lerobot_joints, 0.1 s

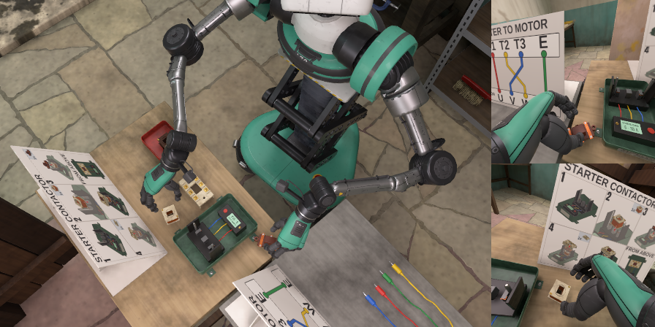R joints 77 20 -69 75 -144 73 -99, 675 -36 883, 10 26 -96, 92 -39 -1, 53, tips 15 13 124, 21 81 126, 4 81 125, -13 81 122, -27 83 109. L joints 28 59 -22 118 39 -66 75, 549 257 884, 20 -40 -89, -88 -47 1, 35, tips 15 -22 124, 23 -72 125, 6 -72 125, -10 -40 66, -21 -39 59. Torso joints 218. Base. Camera 851 459 2217, -29 -28 -92, -68 74 -1
{"right_j1.pos": 77.4, "right_j2.pos": 19.9, "right_j3.pos": -69.1, "right_j4.pos": 75.0, "right_j5.pos": -144.5, "right_j6.pos": 72.9, "right_j7.pos": -98.7, "right_grip.pos": 55, "right_thumb_x.pos": 14.8, "right_thumb_y.pos": 12.7, "right_thumb_z.pos": 124.4, "right_index_x.pos": 20.6, "right_index_y.pos": 81.1, "right_index_z.pos": 125.7, "right_middle_x.pos": 3.6, "right_middle_y.pos": 80.9, "right_middle_z.pos": 125.4, "right_ring_x.pos": -12.7, "right_ring_y.pos": 81.4, "right_ring_z.pos": 121.6, "right_little_x.pos": -27.2, "right_little_y.pos": 83.4, "right_little_z.pos": 109.0, "left_j1.pos": 27.9, "left_j2.pos": 58.6, "left_j3.pos": -21.9, "left_j4.pos": 117.7, "left_j5.pos": 39.2, "left_j6.pos": -66.2, "left_j7.pos": 75.1, "left_grip.pos": 37, "left_thumb_x.pos": 15.1, "left_thumb_y.pos": -21.8, "left_thumb_z.pos": 124.0, "left_index_x.pos": 23.4, "left_index_y.pos": -71.8, "left_index_z.pos": 125.0, "left_middle_x.pos": 6.3, "left_middle_y.pos": -72.4, "left_middle_z.pos": 125.5, "left_ring_x.pos": -9.8, "left_ring_y.pos": -40.3, "left_ring_z.pos": 65.8, "left_little_x.pos": -21.5, "left_little_y.pos": -38.9, "left_little_z.pos": 59.5, "t1.pos": 218.3, "forward.pos": 0.0, "left.pos": 0.0, "turn_left.pos": 0.0}

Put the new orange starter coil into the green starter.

{"right_j1.pos": 78.2, "right_j2.pos": 15.7, "right_j3.pos": -70.3, "right_j4.pos": 69.5, "right_j5.pos": -146.6, "right_j6.pos": 72.2, "right_j7.pos": -97.1, "right_grip.pos": 55, "right_thumb_x.pos": 14.9, "right_thumb_y.pos": 13.2, "right_thumb_z.pos": 124.4, "right_index_x.pos": 20.5, "right_index_y.pos": 80.8, "right_index_z.pos": 125.7, "right_middle_x.pos": 3.6, "right_middle_y.pos": 80.5, "right_middle_z.pos": 125.4, "right_ring_x.pos": -12.7, "right_ring_y.pos": 81.1, "right_ring_z.pos": 121.6, "right_little_x.pos": -27.3, "right_little_y.pos": 83.0, "right_little_z.pos": 109.0, "left_j1.pos": 27.9, "left_j2.pos": 58.6, "left_j3.pos": -21.8, "left_j4.pos": 117.7, "left_j5.pos": 39.2, "left_j6.pos": -66.1, "left_j7.pos": 75.1, "left_grip.pos": 36, "left_thumb_x.pos": 15.2, "left_thumb_y.pos": -22.4, "left_thumb_z.pos": 124.3, "left_index_x.pos": 23.4, "left_index_y.pos": -71.8, "left_index_z.pos": 125.0, "left_middle_x.pos": 6.3, "left_middle_y.pos": -72.3, "left_middle_z.pos": 125.5, "left_ring_x.pos": -9.9, "left_ring_y.pos": -40.4, "left_ring_z.pos": 65.7, "left_little_x.pos": -21.1, "left_little_y.pos": -39.4, "left_little_z.pos": 59.1, "t1.pos": 218.3, "forward.pos": 0.0, "left.pos": 0.0, "turn_left.pos": 0.0}
